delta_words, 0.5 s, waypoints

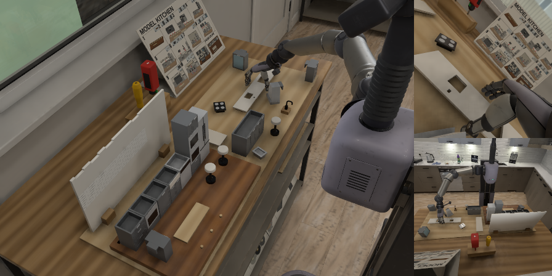R 162 959 1289, -5 99 -9, -87 0 50, 74, tips 13 -4 105, 18 82 105, 4 82 106, -10 83 102. Base. Camera 993, -3 69 72, 100 4 0

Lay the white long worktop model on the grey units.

R down 8 tipaway 0 close 8t500504500i500495500m500496500r500495500 B500500500
